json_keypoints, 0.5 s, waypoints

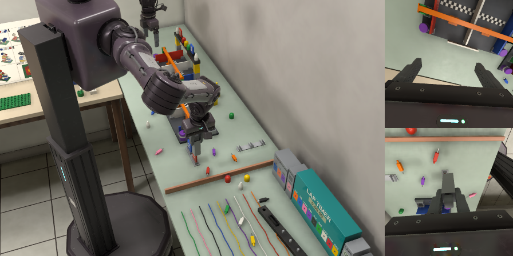R 232 -346 940, 7 23 -97, -95 30 0, 24. L 548 346 974, 0 0 -100, -18 -98 0, 110. Base. Camera -514 -1220 1963, 49 59 -64, 75 -66 -3
{"right": {"points": [223.2, -373.7, 1055.9, 252.6, -352.2, 939.5, 210.6, -339.0, 939.7]}, "left": {"points": [547.8, 346.2, 1093.7, 536.0, 282.3, 973.7, 559.5, 410.1, 973.7]}, "base": [0.0, 0.0, 0.000]}

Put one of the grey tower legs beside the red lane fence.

{"right": {"points": [339.5, -219.3, 1062.9, 364.1, -197.5, 946.4, 333.3, -186.8, 946.4]}, "left": {"points": [548.2, 346.4, 1093.4, 536.3, 282.4, 973.5, 559.9, 410.3, 973.4]}, "base": [-0.1, 0.0, 0.000]}
